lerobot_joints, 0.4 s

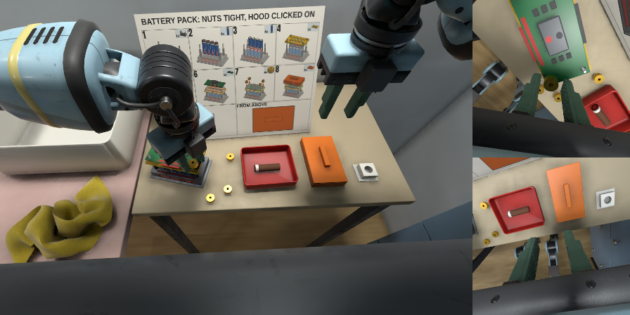R joints 118 45 -76 115 -83 103 70, 447 -193 1021, 1 1 -100, 1 -100 -1, 35. L joints 119 27 -99 112 -91 82 125, 433 78 895, 1 0 -100, 65 -76 0, 29. Torso joints 407. Base. Head -3 58. Camera 182 -4 1299, 53 -3 -84, -5 -100 0
{"right_j1.pos": 118.4, "right_j2.pos": 44.9, "right_j3.pos": -76.1, "right_j4.pos": 114.6, "right_j5.pos": -82.6, "right_j6.pos": 102.8, "right_j7.pos": 70.4, "right_grip.pos": 32, "left_j1.pos": 119.3, "left_j2.pos": 27.1, "left_j3.pos": -99.4, "left_j4.pos": 111.8, "left_j5.pos": -91.4, "left_j6.pos": 81.6, "left_j7.pos": 125.5, "left_grip.pos": 26, "t1.pos": 407.4, "forward.pos": 0.0, "left.pos": 0.0, "turn_left.pos": 0.0, "pan.pos": -2.9, "tilt.pos": 57.6}

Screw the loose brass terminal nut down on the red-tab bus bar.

{"right_j1.pos": 118.6, "right_j2.pos": 44.8, "right_j3.pos": -76.0, "right_j4.pos": 114.5, "right_j5.pos": -82.5, "right_j6.pos": 102.9, "right_j7.pos": 70.5, "right_grip.pos": 32, "left_j1.pos": 119.6, "left_j2.pos": 27.2, "left_j3.pos": -99.6, "left_j4.pos": 111.9, "left_j5.pos": -91.2, "left_j6.pos": 81.4, "left_j7.pos": 158.9, "left_grip.pos": 14, "t1.pos": 406.7, "forward.pos": -0.1, "left.pos": 0.1, "turn_left.pos": 0.0, "pan.pos": -2.9, "tilt.pos": 57.6}
